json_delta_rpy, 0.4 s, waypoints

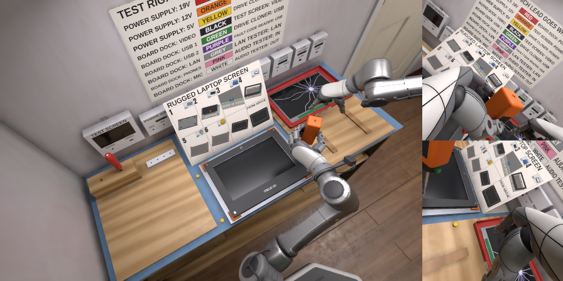R 701 -312 942, 0 -14 -99, 77 64 -9, 71, tips 9 -10 133, 16 107 136, 6 47 80, -11 43 72. L 613 -134 1039, 59 -76 -27, -79 -61 -1, 36, tips 14 -22 134, 24 -74 135, 6 -74 135, -12 -74 131. Base. Camera 339 298 1726, 51 -17 -85, -46 -88 -10

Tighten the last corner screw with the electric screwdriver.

{"right": {"position": {"x": -0.2, "y": 0.1, "z": 0.0}, "thumb": {"thumb_x": 0.1, "thumb_y": -0.1, "thumb_z": 0.2}, "index": {"index_x": 0.0, "index_y": 4.5, "index_z": -1.7}, "middle": {"middle_x": 0.0, "middle_y": 0.0, "middle_z": 0.1}, "ring": {"ring_x": 0.0, "ring_y": 0.0, "ring_z": 0.1}}, "left": {"position": {"x": 123.0, "y": 1.2, "z": 2.1}, "rotation": {"roll": -0.2, "pitch": 0.0, "yaw": 5.6}, "grip": 0.20, "thumb": {"thumb_x": 5.0, "thumb_y": -45.0, "thumb_z": -18.0}, "index": {"index_x": -1.7, "index_y": 24.7, "index_z": -8.3}, "middle": {"middle_x": 0.0, "middle_y": 12.4, "middle_z": -4.4}, "ring": {"ring_x": 0.3, "ring_y": 5.9, "ring_z": -1.7}}, "base": {"forward": -0.1, "left": 0.1, "turn_left": 0.0}}
